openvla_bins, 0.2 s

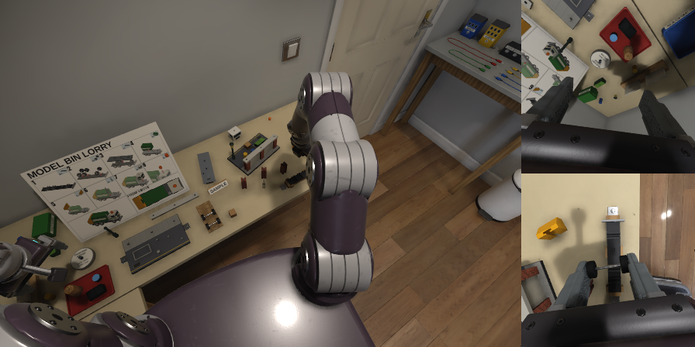R 180 -67 948, 27 35 90, 64 63 -44, 53. L -520 222 591, -28 36 89, -38 80 -45, 94. Base. Camera 887, 0 -55 -84

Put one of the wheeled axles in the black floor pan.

152 132 150 133 140 141 117 129 128 128 128 128 128 255 128 128 128
